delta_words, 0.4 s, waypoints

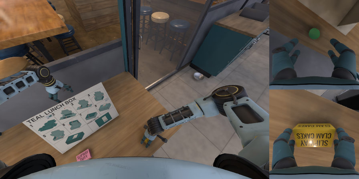R 101 703 129, 0 100 1, -58 1 -82, 112, tips 19 -66 131, 19 66 131, -19 67 131, -19 -66 131. L -480 567 354, 0 100 0, -38 0 -93, 82, tips 19 49 131, 19 -49 132, -19 -49 131, -19 49 131. Base. Head 0 54. Camera 1523, 0 81 58, 100 0 0

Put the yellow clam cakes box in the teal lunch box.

R down 3 away 1 tipaway 0i500500500m500500500r500500500 L down 53 near 1 tipaway 0 open 1t500500500i500500500m500500500r500500500 B500500500
